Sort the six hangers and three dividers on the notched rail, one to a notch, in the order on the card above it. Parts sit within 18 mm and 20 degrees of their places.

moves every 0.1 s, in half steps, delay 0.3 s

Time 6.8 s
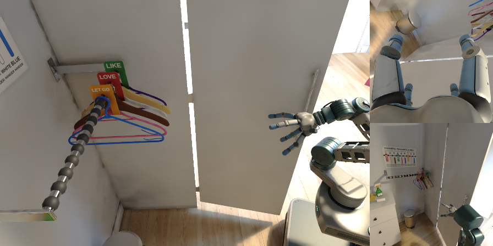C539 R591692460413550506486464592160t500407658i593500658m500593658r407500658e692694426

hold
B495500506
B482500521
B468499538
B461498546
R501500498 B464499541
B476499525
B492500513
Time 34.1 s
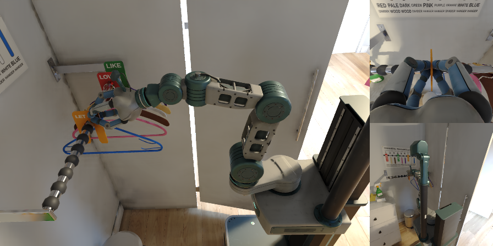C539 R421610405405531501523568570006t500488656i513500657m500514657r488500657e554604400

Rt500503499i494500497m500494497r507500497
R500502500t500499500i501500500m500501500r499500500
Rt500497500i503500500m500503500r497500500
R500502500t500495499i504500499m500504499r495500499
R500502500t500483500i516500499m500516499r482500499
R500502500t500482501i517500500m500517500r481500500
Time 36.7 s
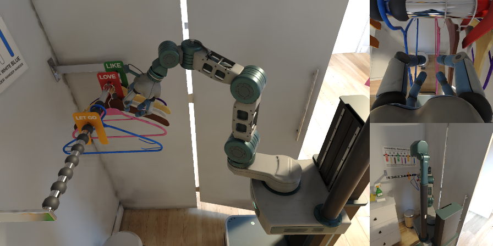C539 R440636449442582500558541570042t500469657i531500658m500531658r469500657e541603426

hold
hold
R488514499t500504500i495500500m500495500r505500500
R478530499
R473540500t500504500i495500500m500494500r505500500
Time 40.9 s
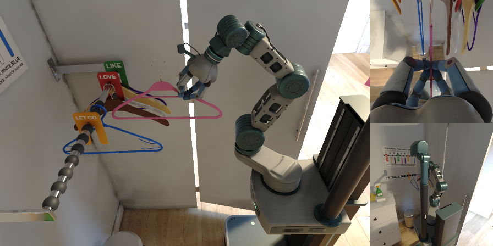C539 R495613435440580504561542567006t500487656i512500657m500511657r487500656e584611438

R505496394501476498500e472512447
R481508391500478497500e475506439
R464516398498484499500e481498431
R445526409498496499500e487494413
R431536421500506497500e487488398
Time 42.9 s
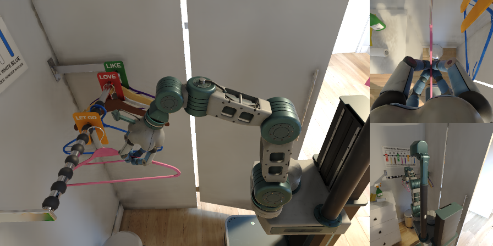C539 R448637382446584500560538570006t500487656i512500657m500511657r487500656e552603378

Ri475500483m500475483
R490504503500500503500
R473512502500500507500
R457520500500502510500
R453528500501502508500
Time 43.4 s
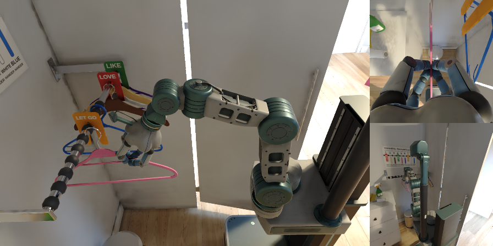C539 R446637382445583501559539571006t500487656i512500657m500511657r487500656e551603378

R457530500502500507500
R464532501
R472532501
R483532500
R492524501
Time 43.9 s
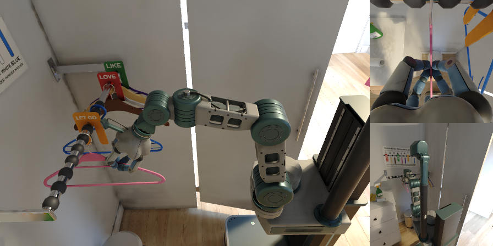C539 R435644383440580502557542571006t500487656i512500657m500511657r487500656e545604378

R497510500
R500502500t500513493r523501486
hold
hold
hold
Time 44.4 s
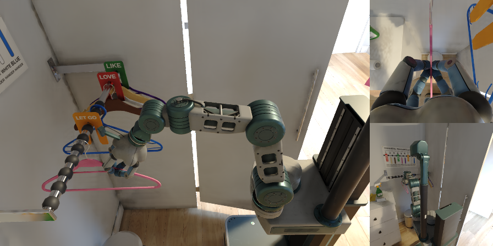C539 R433649383440580502557542571006t500486656i512500657m500511657r487500656e544604378

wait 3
R500500503t500508496i485500492m500485492r513500493
R500502503t500501499i499500499m500499499r501500499
Rt500498500i502500500m500502500r498500500
R500502500t500496500i504500500m500504500r497500500
R501502498t500491500i511500500m500511500r491500500
R503500500t500479500i522500499m500523499r479500500
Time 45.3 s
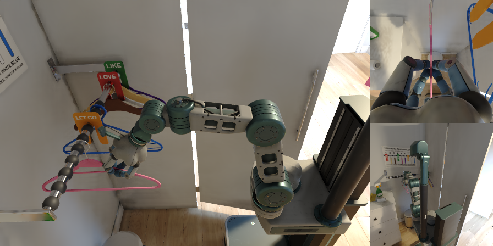C539 R433650383440580502557542571009t500485656i514500657m500513657r485500657e544604378

R513484500t500484501i518500500m500520500
R527464500t500492501i510500500m500511500r489500501
R542444501r497500501
R548432506
R553426520m500499500r501500500
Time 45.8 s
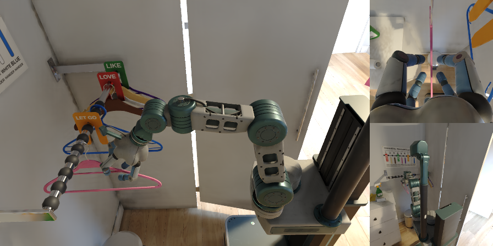C539 R436646383440580502557542571050t500465657i534500657m500535657r465500657e546604378

R556426535
R558428549498500499500
R557432557
R546448559
R534466558
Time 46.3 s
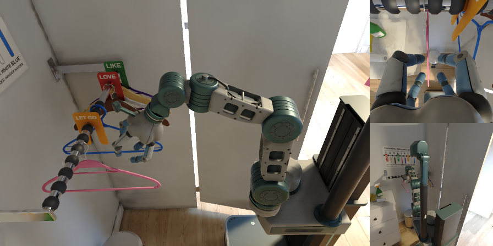C539 R450627389439579502557542571049t500466657i534500657m500534657r466500658e555603380

R527476558
R525484574
R522490594497498500500
R517500608498498503500e526506619
R512508611e534504605
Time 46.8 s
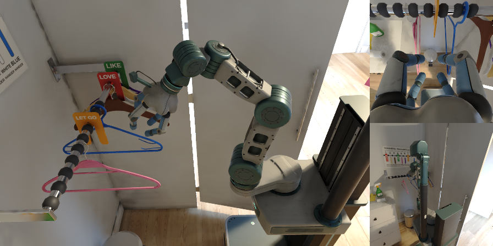C539 R460617405439579502557542571049t500466657i534500657m500534657r466500658e555604401

R507514610499500502500e534500595
R502518611498500503500e531496586
R493526607e519496564
R485536601499500504500
R470552590
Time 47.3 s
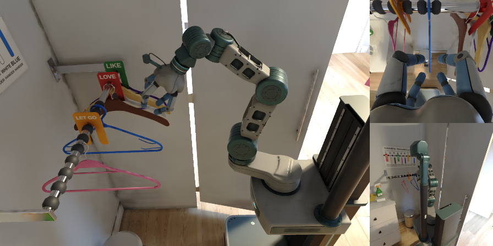C539 R462619434437578501556544570049t500466657i534500657m500534657r466500658e562605428

R459562579
R453568567
R451568556
R458558543
R467542530
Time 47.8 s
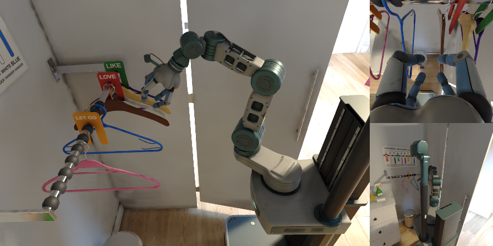C539 R454633457436577500555546570049t500466657i534500657m500534657r466500658e559603435

R481524516
hold
hold
hold
R487514500t500502500i499500500m500499500r502500500
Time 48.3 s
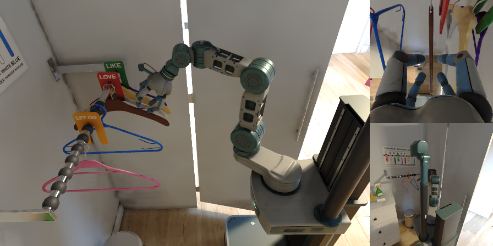C539 R447643464436577500555546570049t500466657i534500657m500534657r466500658e553603437

R476528499t500505500i496500500m500496500r505500500
R468536499r505500500
R470536500t500505500i496500500m500496500r505500500
R473534500t500505500i496500500m500496500r505500500
R477526500t500505500i496500500m500496500r505500500
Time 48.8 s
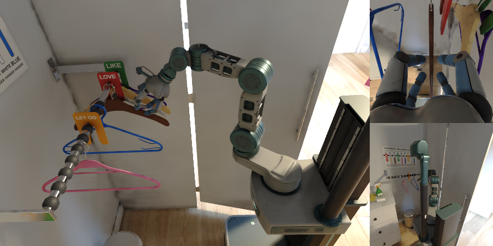C539 R443647464436577500555546570042t500470657i531500657m500531657r469500657e550603437

R487516500t500505500i496500500m500496500r505500500
Rt500505500i496500500m500496500r505500500
Rt500505500i496500500m500496500r505500500
Rt500505500i496500500m500496500r505500500
Rt500505500i496500500m500496500r505500500
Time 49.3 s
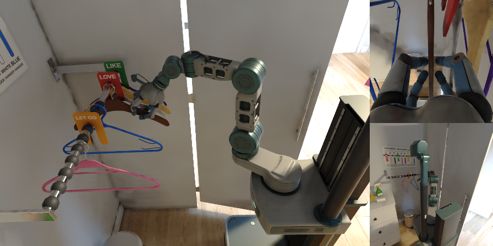C539 R438653464436577500555546570028t500478657i526500657m500525657r477500658e546603437

Rt500505500i496500500m500496500r505500500
Rt500499500i501500500m500501500r505500500
Rt500504498i495500498m500494498r506500498
Rt500513493i482500491m500482491r517500490
Rt500520489i471500483m500471483r527500482
Rt500521487i469500480m500468480r530500479
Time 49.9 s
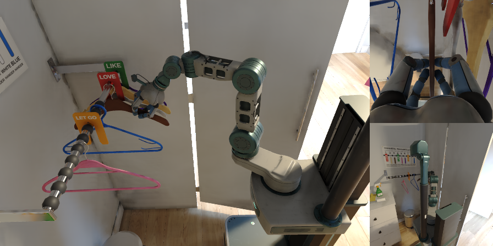C539 R438653464436577501555546570021t500482658i522500657m500522658r483500658e546603437

Rt500520488i470500481m500469481r528500481
Rt500519489m500470481
Re506502512
Re512502524
Re513500530
Re511500528
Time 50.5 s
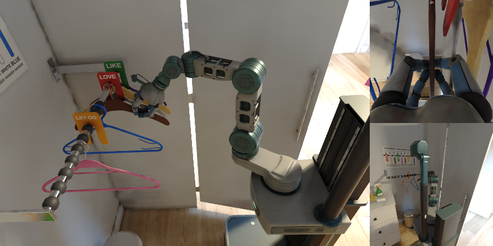C539 R438653464436577501555546570015t500486656i519500656m500520656r486500656e547603438

Re511502528
Re510502527
Re508502526
Re508502526
Re508504523
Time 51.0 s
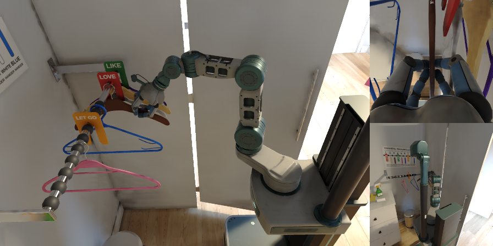C539 R438653464436577501555545570015t500486656i519500656m500520656r486500656e549603446

R501494496
R505482486e509500504
R509470474e516498499
R521464468
R531462466
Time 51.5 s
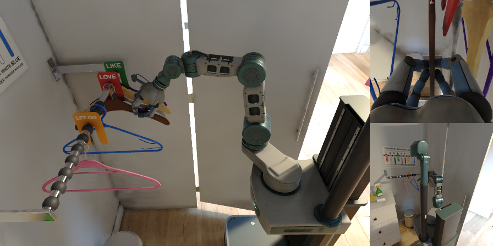C539 R438653463436577501555545570015t500485656i519500656m500520656r486500656e551604450

R540466460
R551468458
R565466453
R577464450500502500500m501470481
R589460451500506500500m501470481
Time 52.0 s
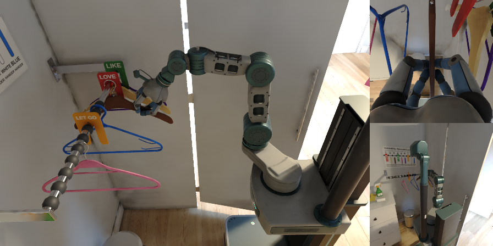C539 R446644454436576501555546570015t500485656i519500656m500520656r486500656e561603447

R591458455500510500500m501470481
R582462464501510498500m501470481
R572468471501508498500i470501481m502470481r528501481
R568470473501508498500i470501481m502470481r528501481
R570470473i470501481m502470481r528501481
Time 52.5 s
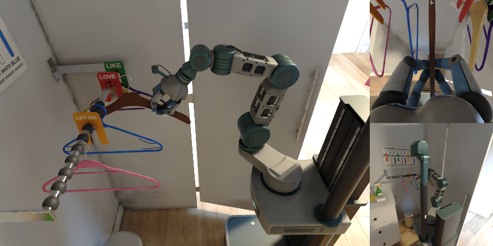C539 R468633442435576504558547567015t500486656i519500656m500520656r486500656e578608446

R570466473501506498500t500518490i470501481m502470481r528501481
R577460477i470501481m502470481r528501481
R585454476501504498500i470501481m502470481r528501481
R590452467501504498500i470501481m502470481r528501481
R588452459501504498500i470501481m502470481r528501481
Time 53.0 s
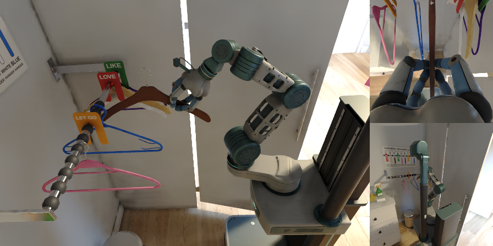C539 R486624436435575507561547564015t500485656i519500656m500520656r486500656e582617422

R575460446500496500500i470501481m502470481r528501481
R552472434500482500500i470501481m502470481r528501481
R528484419498470499500i470501481m502470481r528501481
R507494403500464497500i470501481m502470481r528501481
R492500394501460498500t501518490i470501481m502470481r528501481
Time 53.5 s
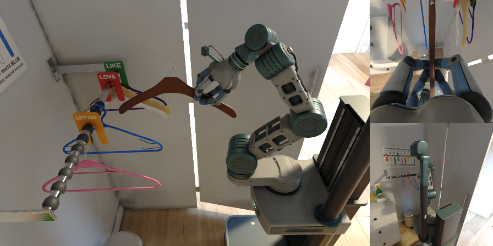C539 R508613424434575507560547565015t500485656i519500656m500520656r486500656e585621398

R481502396500460500500t501518490i470501481m502470481r528501481
R469508402497472500500t501518490i470501481m502470481r528501481
R458518406497490500500t501518490i470501481m502470481r528501481
R448528406500506500500t501518490i470501481m502470481r528501481
R439534412500516503500t501518490i470501481m502470481r528501481
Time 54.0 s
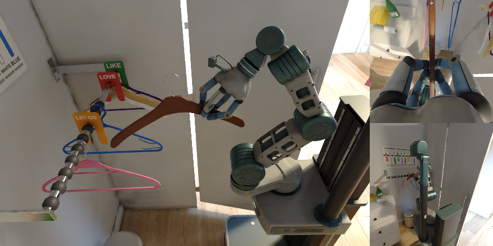C539 R507612398436576486537546581015t500485656i519500656m500520656r486500656e588620398

R431538416499520502500t501518490i470501481m503470481r528501481
R428538419499520502500t501518490i470501481m503470481r528501481
R424540421500520503500t501518490i470501481m503470481r528501481
R423540423500520503500t501518490i470501481m503470481r528501481
R415540439500516503500t501518490i470501481m503470481r528501481
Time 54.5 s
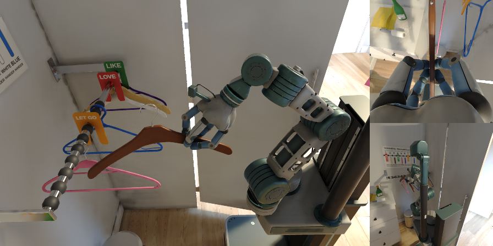C539 R492621375436577492545546576015t500485656i519500656m500520656r486500656e589610387

R405544464t501518490i470501481m503470481r528501481
R397546488499502502500t501518490i470501481m503470481r528501481
R398546499t501518490i470501481m503470481r528501481
R413538500t501518490i470501481m503469481r528501481
R434528498t501518490i470501481m503469481r528501481
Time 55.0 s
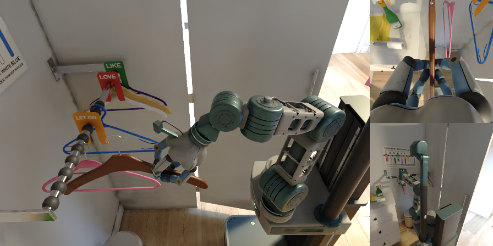C539 R470632361436577501555545570015t500485656i519500656m500520656r486500656e573604380

R460516500499498502500t501518490i470501481m503469480r528501481
R482506501t501518490i470501480m503470480r528501481
Rt501518490i470501480m503470480r528501481
Rt501518490i470501480m503470480r528501481
Rt501518490i470501480m503470480r528501481
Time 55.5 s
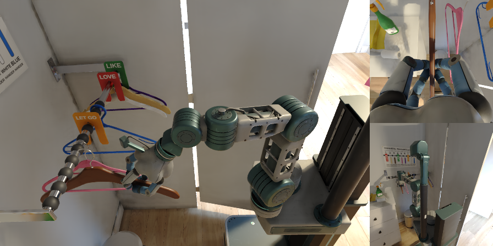C539 R452640361436577500555545570015t500485656i519500656m500519656r486500656e561603380

R487504500t501518490i470501480m503470480r528501481
R470512500500500503500t501518490i470501480m503470480r528501481
R456522499t501518490i470501480m503470480r528501481
R453526500500500503500t501518490i470501480m503470480r528501481
R457528500t501518490i469501480m503470480r527501481
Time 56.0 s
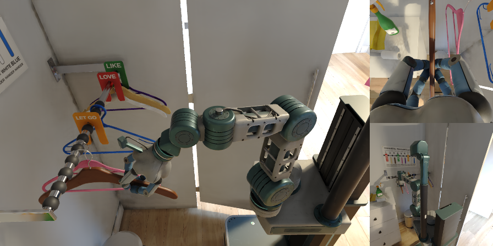C539 R450641361436577500554546570015t500485656i519500656m500519656r486500656e559603379

R464532501t501517490i469501480m503470480r527501481
R474534501499500502500t501517490i469501480m503470480r527501481
R486532499t501517490i469501480m503470480r527501481
R493522500t501517490i469501480m503470480r527501481
Rt501517490i469501480m503470480r527501481
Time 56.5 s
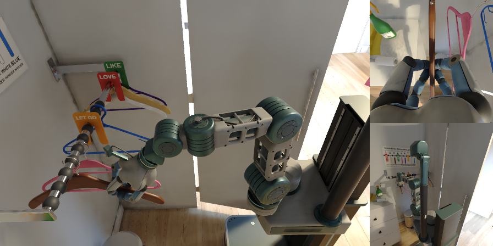C539 R439649361435576501554546570015t500485656i519500656m500519656r486500656e550603379

Rt501517490i469501480m503470480r527501482
Rt501517491i469501480m503470481r527501482
Rt501517491i469501480m503470481r527501482
R500500500t500509495i483501491m502484491r515501492
R500502500t500500499i501500500m500500499r500500499
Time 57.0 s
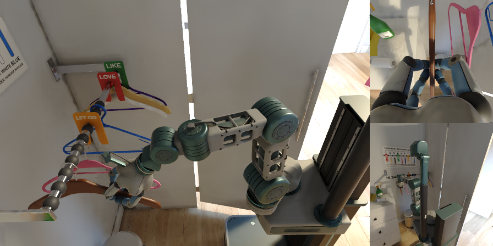C539 R438652360434576500554547570015t500485656i519500656m500519656r486500656e550603379

Rt500498500i502500500m500502500r498500500
R502502501t500496500i504500500m500504500r496500500
R502502501t500488500i510500500m500510500r488500500
Rt500484500i513500500m500513500r484500500
R507492500t500489501i509500501m500509501r488500501
R520476500t500496501i502500501m500502501r495500501
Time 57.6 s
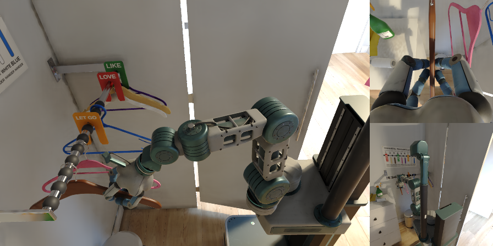C539 R438653361434575500554547570023t500481657i523500657m500524656r481500657e550603379

R534458501m500498501
R546444505t500501500i498500500
R540442523500500503500
R524450551501502508500e542502514
R506460579500502513500e540506520
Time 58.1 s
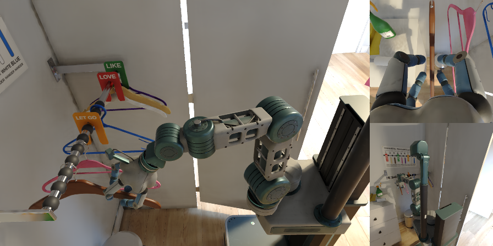C539 R443647361434575500554547570044t500468657i532500658m500532657r469500657e556603380

R495468594500500517500
R489472602500500520500
R488474603500500520500
R489474602500500520500
R489474602498500519500
